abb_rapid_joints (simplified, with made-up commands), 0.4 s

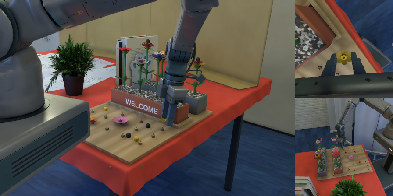R joints -112 -67 -126 108 -67 51 69, 478 -206 54, -4 9 -99, -73 -68 -3, 33. Torso joints 564. Base. Camera -351 -485 442, 86 37 -34, 40 -91 4
MoveAbsJ [-112.4,-67.3,-126.0,107.7,-67.1,50.6,69.1], v10, fine, tool0;
g_MoveTo 33.1;
Set_torso [563.7];
Set_base [0.0,0.0,0.0];

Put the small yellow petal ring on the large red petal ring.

MoveAbsJ [-111.3,-56.9,-119.2,118.0,-62.8,51.7,75.8], v300, fine, tool0;
g_MoveTo 30.2;
Set_base [-0.2,0.0,0.0];
